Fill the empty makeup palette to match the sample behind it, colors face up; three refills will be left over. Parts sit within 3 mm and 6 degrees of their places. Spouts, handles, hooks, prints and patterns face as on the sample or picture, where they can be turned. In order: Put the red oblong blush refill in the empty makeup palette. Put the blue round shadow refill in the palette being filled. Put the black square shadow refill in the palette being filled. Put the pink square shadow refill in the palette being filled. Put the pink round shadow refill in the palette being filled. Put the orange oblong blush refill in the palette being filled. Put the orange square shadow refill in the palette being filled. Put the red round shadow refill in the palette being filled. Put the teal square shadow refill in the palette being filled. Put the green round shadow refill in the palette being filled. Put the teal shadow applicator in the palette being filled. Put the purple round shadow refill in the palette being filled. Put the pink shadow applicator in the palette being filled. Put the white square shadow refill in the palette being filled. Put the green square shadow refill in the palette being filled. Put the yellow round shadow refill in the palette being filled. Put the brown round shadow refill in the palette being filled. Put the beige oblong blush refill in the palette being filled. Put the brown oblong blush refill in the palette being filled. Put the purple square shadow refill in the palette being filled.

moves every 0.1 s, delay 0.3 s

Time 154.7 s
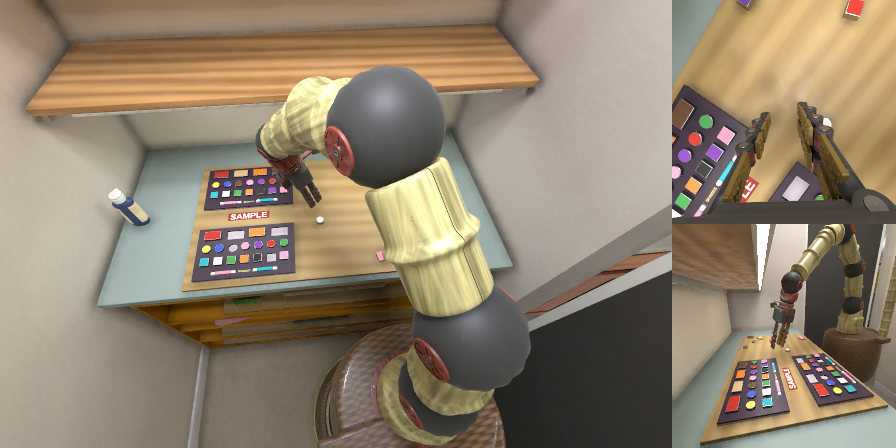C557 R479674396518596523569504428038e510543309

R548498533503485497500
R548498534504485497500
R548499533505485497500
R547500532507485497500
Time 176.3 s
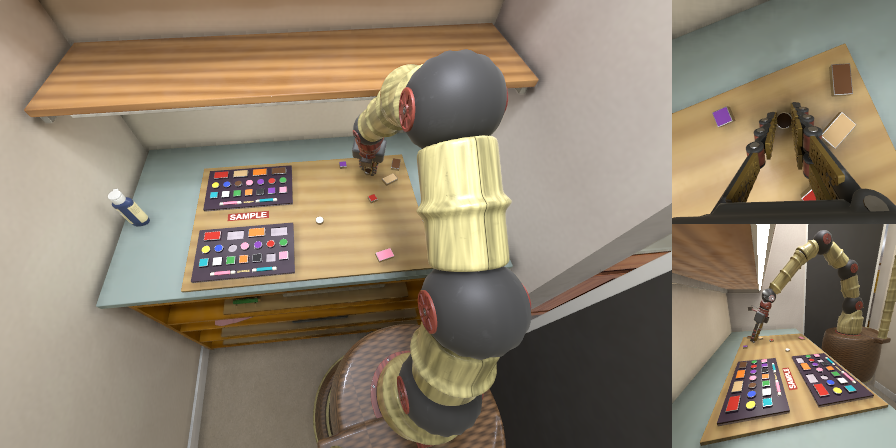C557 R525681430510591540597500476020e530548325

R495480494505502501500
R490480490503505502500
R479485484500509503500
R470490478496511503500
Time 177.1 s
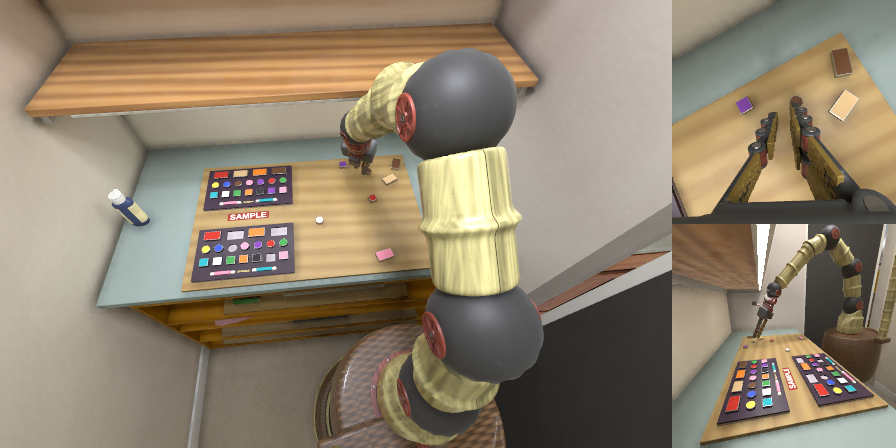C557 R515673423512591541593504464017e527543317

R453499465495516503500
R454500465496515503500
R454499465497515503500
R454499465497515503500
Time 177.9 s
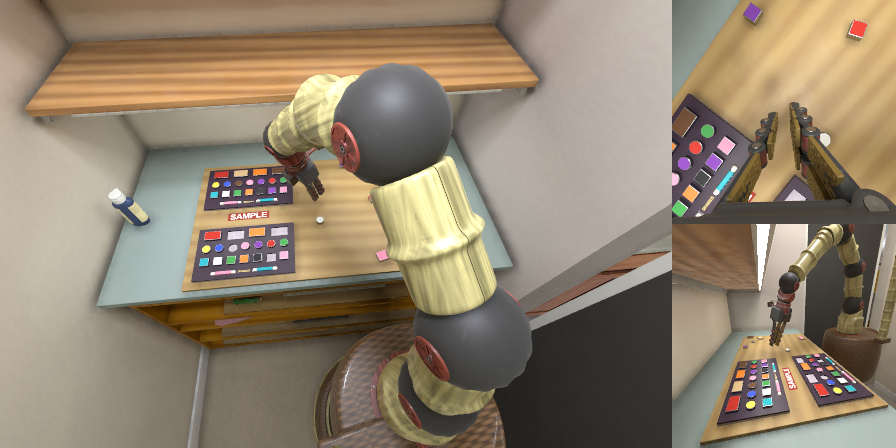C557 R481673398519595525571504430017e511542310

R453499465497515501500
R454500465498515501500
R454499465498515501500
R455499465498516501500
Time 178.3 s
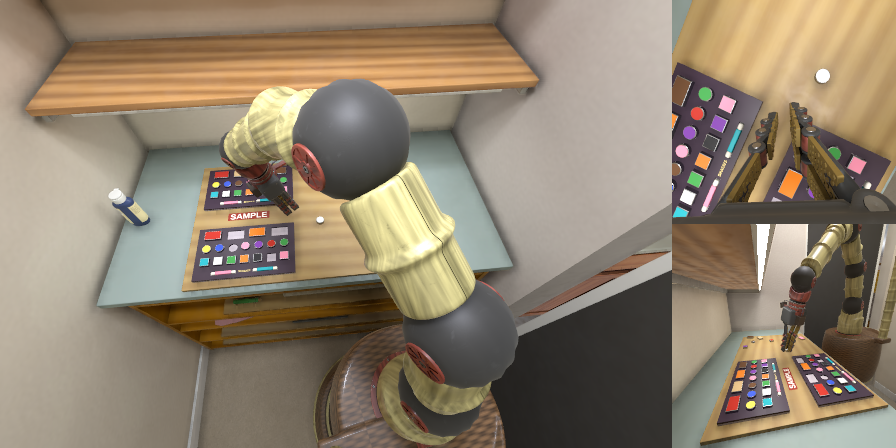C557 R460673383524596518552503415017e502544307

R454498465498516501500
R455499466499515500500
R460502469499514500500
R466504474499513500500
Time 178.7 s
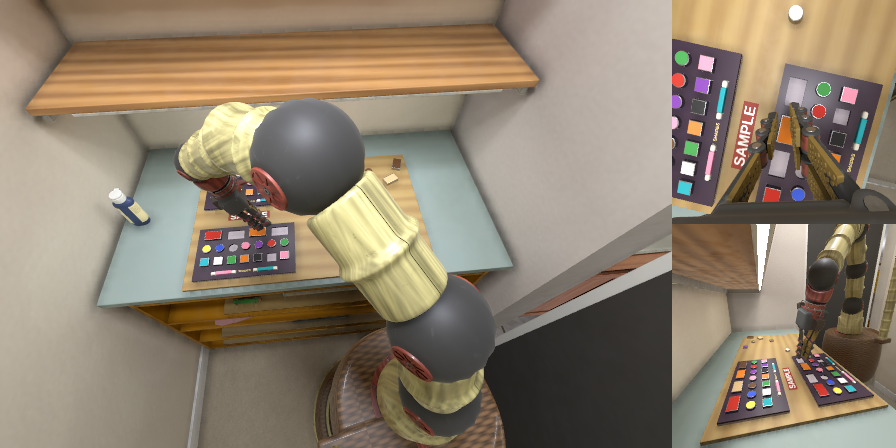C557 R442673369526596511533501406017e492548305

R476504482499510500500
R486504488499506500500
R494502493499503500500
hold
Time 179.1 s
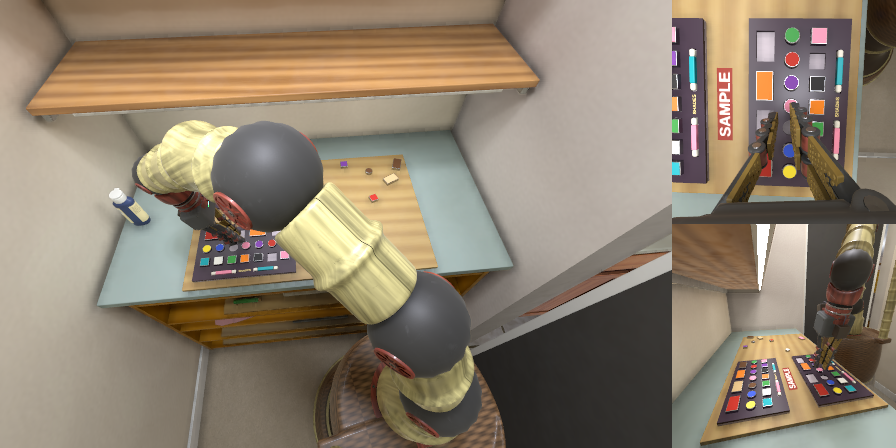C557 R426674358529596505515501401017e482552304

R501498500
hold
hold
hold
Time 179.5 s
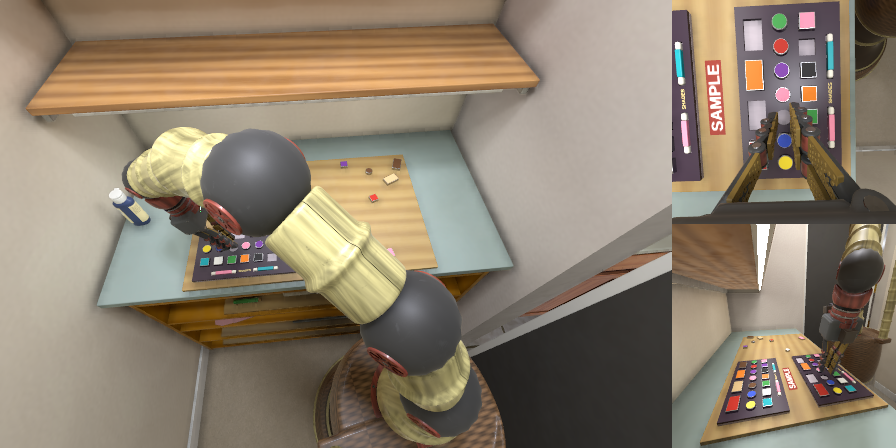C557 R424675355530595503511500401017e479555304

hold
R502498499
hold
R502498500
R502498500
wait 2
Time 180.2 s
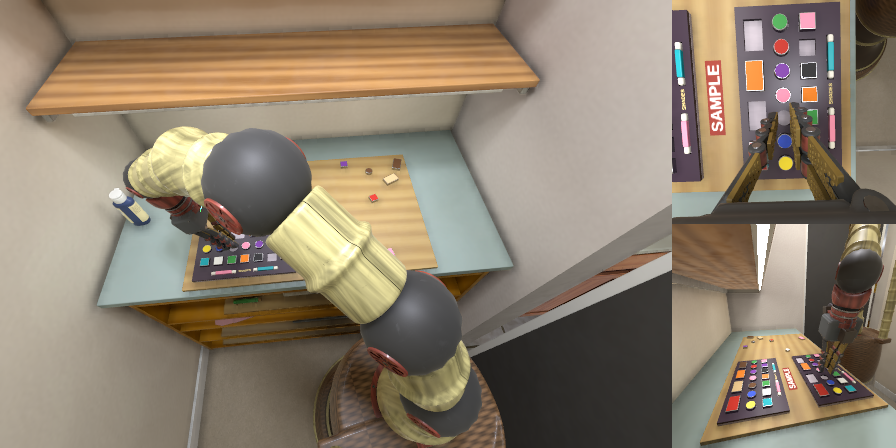C557 R424675356529596503511500401017e479555304

R506497502500498501521
R512495507500495501500
R523493515500491501500
R532493521501488501500
R541495527501487501500
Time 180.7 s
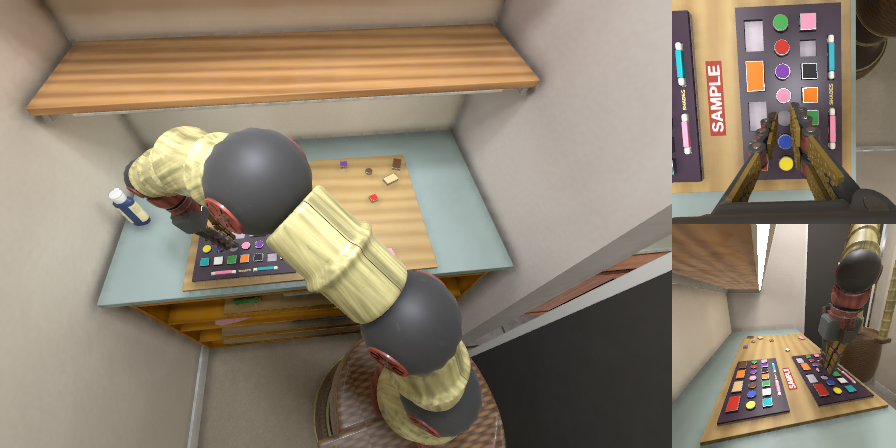C557 R424675356529596503512500401017e480554304

R545496531501486501500
R547498533501485501500
R548498533502484500500
R548498533502484500500
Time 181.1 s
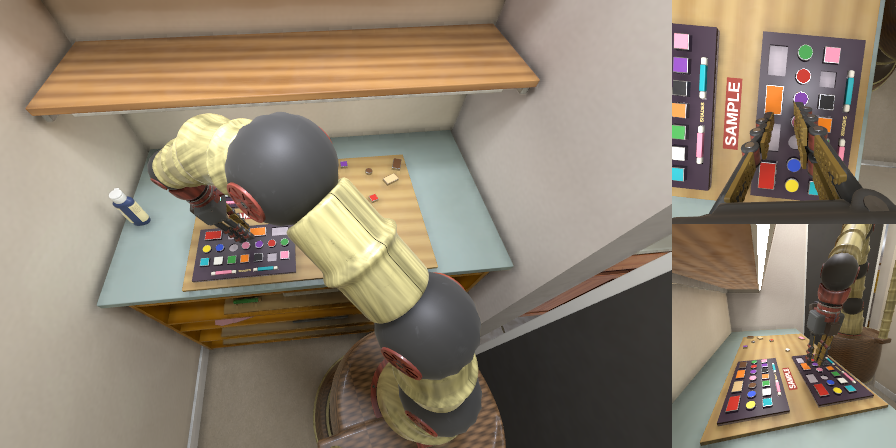C557 R436674364527596508526501403033e487550304

R547497533502485500500
R547498533502485499500
R548498533502485499500
R548498533503485499500
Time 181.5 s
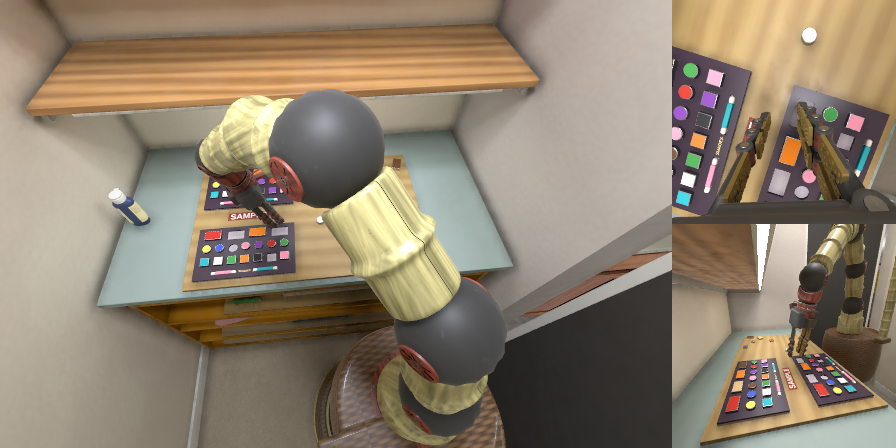C557 R454674377523596514546502411038e498546306

R548498533503485498500
R547498533503484498500
R547498534503485498500
R548498534503485498500
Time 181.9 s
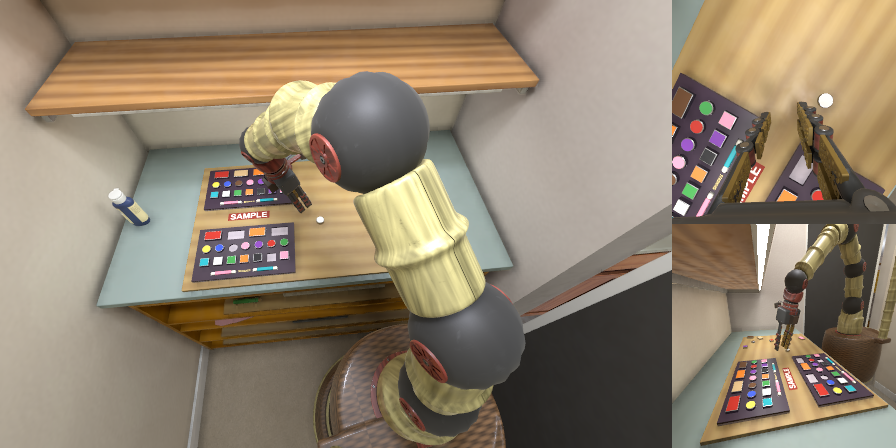C557 R472674391520596520563503423038e508543309

R548498533503485498500
R548498533504485497500
R548498533505485497500
R548499533507485497500
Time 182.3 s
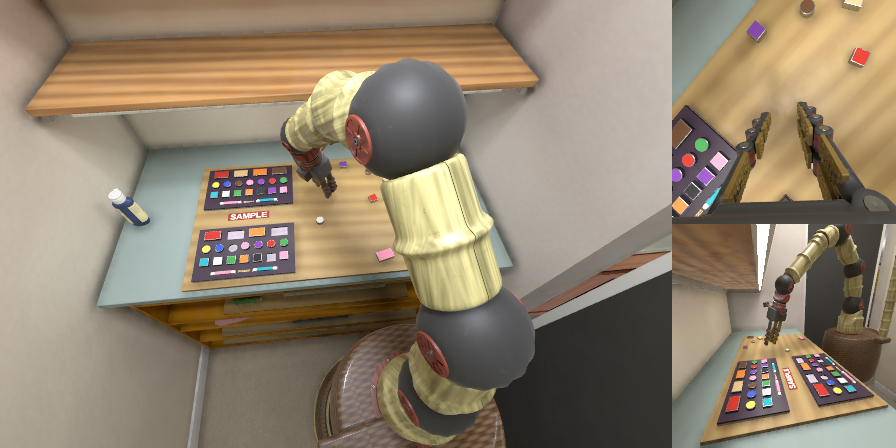C557 R491674404517595527579504438038e516542312

R547500532508485496500
R543502529506486496500
R536503525504488496500
R526504518503491497500
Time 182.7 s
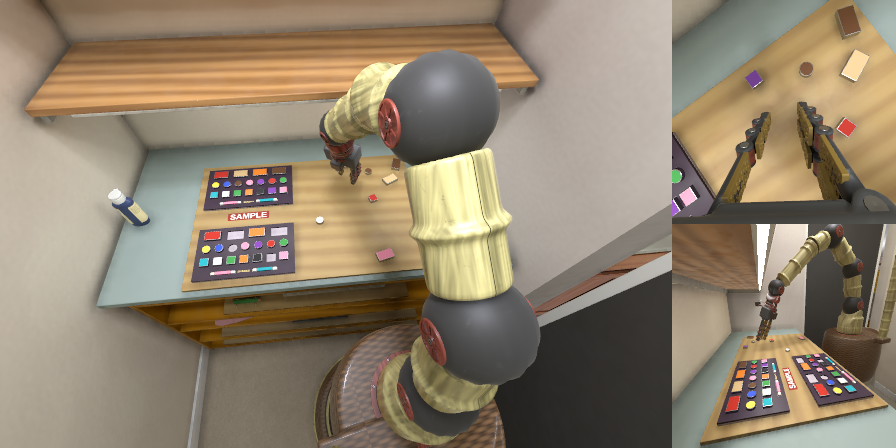C557 R509674418513593536590504457038e524543315

R516504511502494498500
R507501505502497499500
R502498501501499499500
R500498499
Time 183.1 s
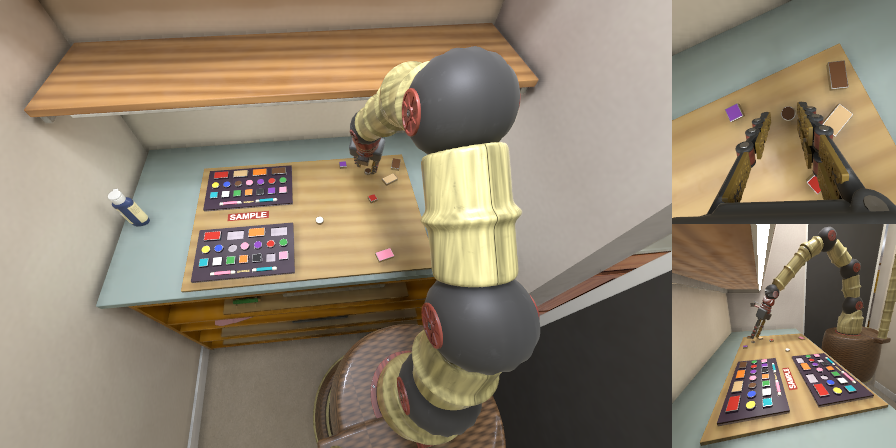C557 R523676428510590543596502473038e530544320

hold
hold
hold
hold
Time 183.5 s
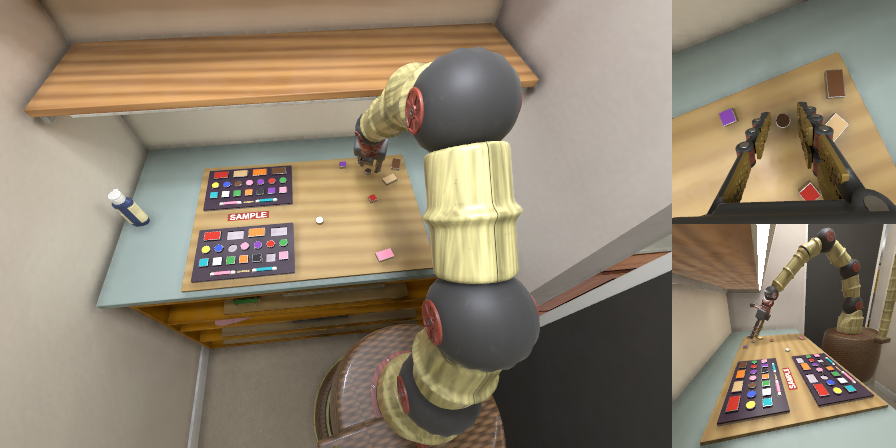C557 R525676429510589544597501476038e531545321

R500499499
hold
hold
R500498499
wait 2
R500502500499500500500
R500506501498500500500
R500509501498500500500
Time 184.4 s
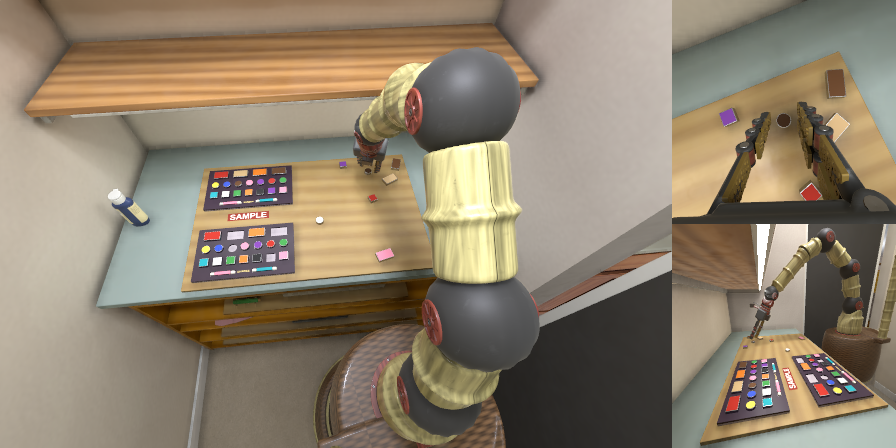C557 R525677429510589544597501476038e531545321

R500509500498500500500
R500506499498500500500
R501504499498500500500
R501502500
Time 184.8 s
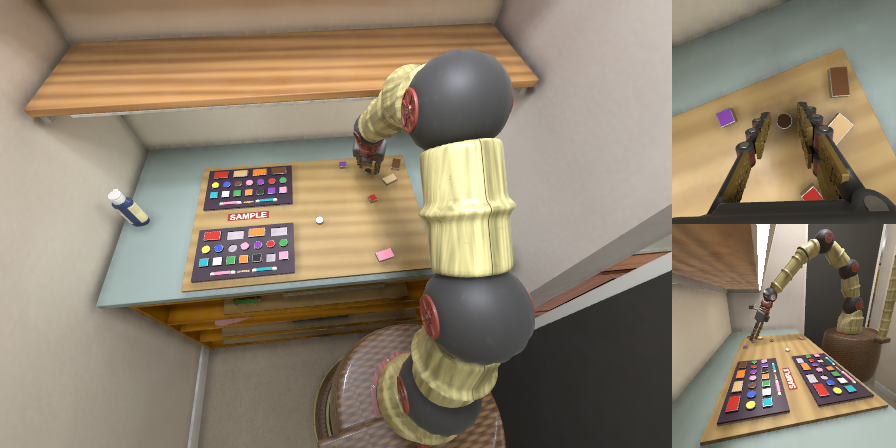C557 R525680430510590542597501476038e530546323

R501501500499500500500
hold
hold
hold
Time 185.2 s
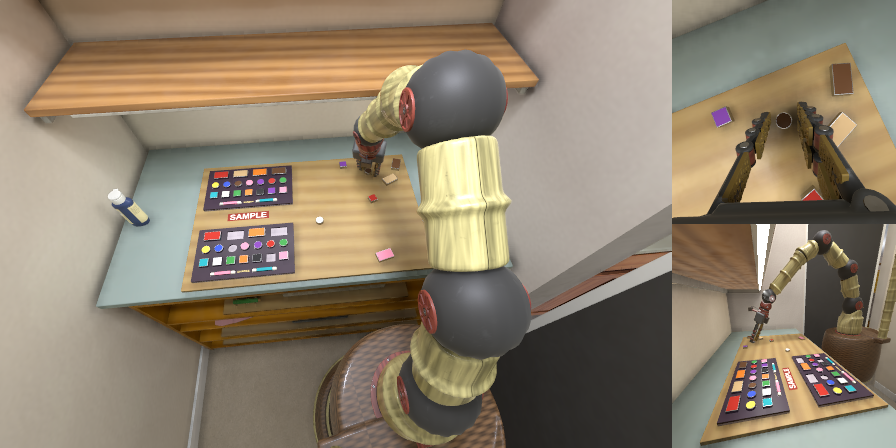C557 R525682430510591540597500476038e530548325

R500498499500500500480
hold
hold
hold
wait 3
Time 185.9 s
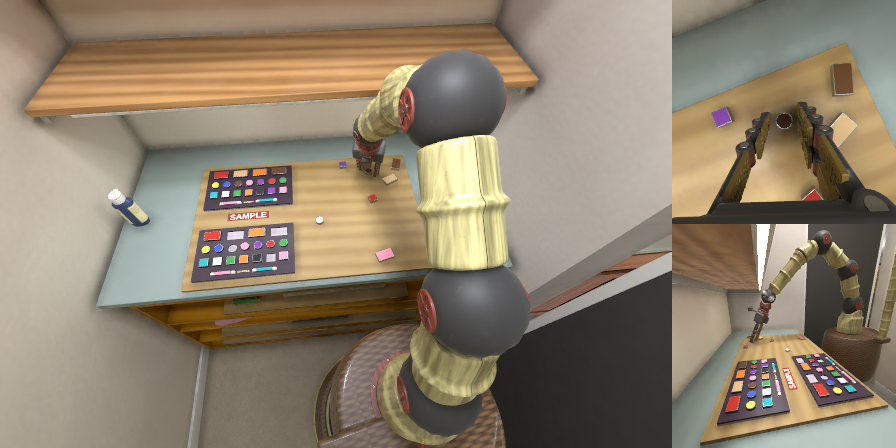C557 R525682430510591539597500476038e530548326

hold
hold
R501499499500500500493
R501499499500500500504
